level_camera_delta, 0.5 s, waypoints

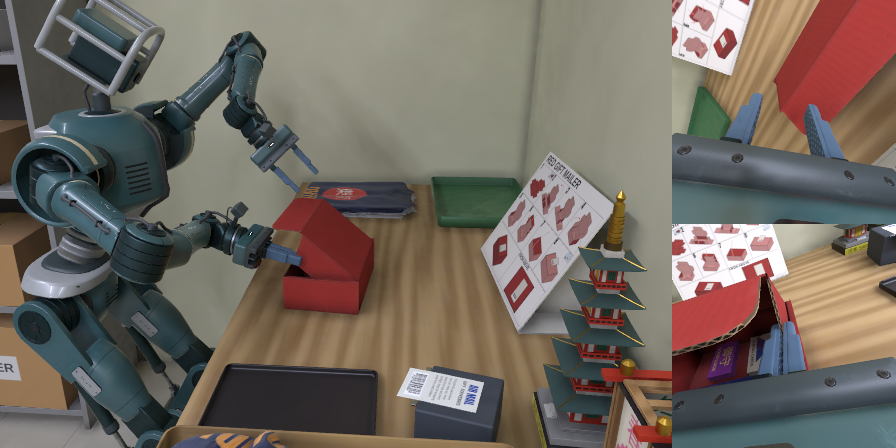R -87 505 1155, 95 23 -22, -24 5 -97, 2. L -76 385 1339, 68 72 -13, -73 66 -17, 48. Base. Camera 617, 0 35 94, 100 1 0

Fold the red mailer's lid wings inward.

R500500500500500500499 L479510394524526499503 B500500500
